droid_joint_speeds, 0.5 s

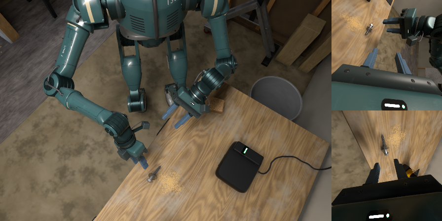R joints 59 33 -57 92 -128 75 -88, 592 -134 118, 47 22 -85, 57 66 49, 40. L joints 32 15 -26 116 -128 82 25, 474 3 195, 38 -72 -58, -53 -68 50, 50. Torso joints 287. Camera 739 -71 954, -38 7 -92, 17 99 1

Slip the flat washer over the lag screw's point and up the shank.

[0.02, 0.10, 0.04, 0.25, 0.05, 0.13, 0.11, 0.64, 0.00, 0.00, 0.00, 0.00, 0.00, 0.00, 0.00, 0.55, 0.000]
